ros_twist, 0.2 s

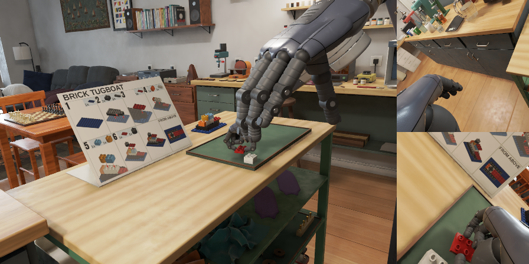R 360 -306 25, 0 0 -100, 74 -67 0, 15, tips 17 25 106, 17 67 108, 6 44 68, -10 40 61, -21 40 55. L 535 286 295, 0 0 -100, -100 0 0, 96, tips 15 12 123, 21 -106 124, 4 -106 125, -13 -107 122, -28 -104 102. Base. Camera 731 606 396, -23 -93 -29, -96 26 -6

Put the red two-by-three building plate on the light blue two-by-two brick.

right_twist: {linear: {x: -0.001, y: -0.025, z: 0.101}, angular: {x: 0.00, y: 0.00, z: 0.00}}
right_gripper: {position: 0.001}
right_thumb: {thumb_x: 0.000, thumb_y: 0.000, thumb_z: 0.000}
right_index: {index_x: 0.000, index_y: 0.000, index_z: 0.000}
right_middle: {middle_x: 0.000, middle_y: 0.000, middle_z: -0.006}
right_ring: {ring_x: 0.000, ring_y: 0.000, ring_z: -0.009}
right_little: {little_x: -0.003, little_y: -0.003, little_z: -0.006}
left_twist: {linear: {x: 0.000, y: 0.000, z: 0.000}, angular: {x: 0.00, y: 0.00, z: 0.00}}
left_gripper: {position: 0.096}
left_thumb: {thumb_x: 0.000, thumb_y: 0.000, thumb_z: 0.000}
left_index: {index_x: 0.000, index_y: 0.000, index_z: 0.000}
left_middle: {middle_x: 0.000, middle_y: 0.000, middle_z: 0.000}
left_ring: {ring_x: 0.000, ring_y: 0.000, ring_z: 0.000}
left_little: {little_x: 0.000, little_y: 0.000, little_z: 0.000}
cmd_vel: {linear: {x: 0.000, y: 0.000}, angular: {z: 0.00}}
